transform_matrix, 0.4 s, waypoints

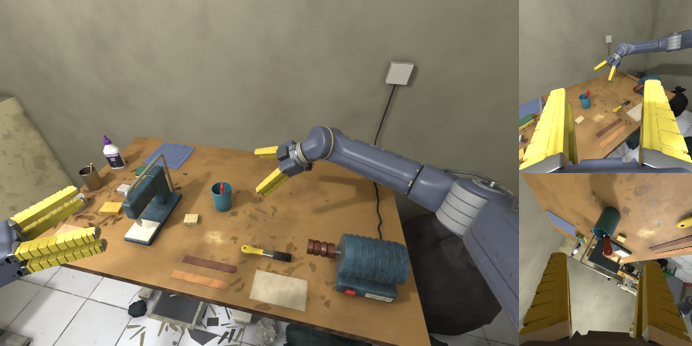R 715 46 216, 15 77 -63, -94 -9 -34, 110. L 378 326 394, 72 -69 -7, -69 -72 5, 110. Camera 104 5 744, 76 5 -65, 6 -100 0
right matrix: 0.313 -0.937 0.152 0.715 -0.638 -0.089 0.765 0.046 -0.704 -0.337 -0.626 0.216; gripper: 0.110
left matrix: 0.086 -0.691 0.717 0.378 -0.009 -0.721 -0.693 0.326 0.996 0.053 -0.068 0.394; gripper: 0.110

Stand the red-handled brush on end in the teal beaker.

right matrix: 0.313 -0.939 0.144 0.715 -0.634 -0.094 0.768 0.040 -0.707 -0.331 -0.625 0.222
left matrix: 0.087 -0.691 0.718 0.378 -0.009 -0.721 -0.693 0.326 0.996 0.053 -0.069 0.394
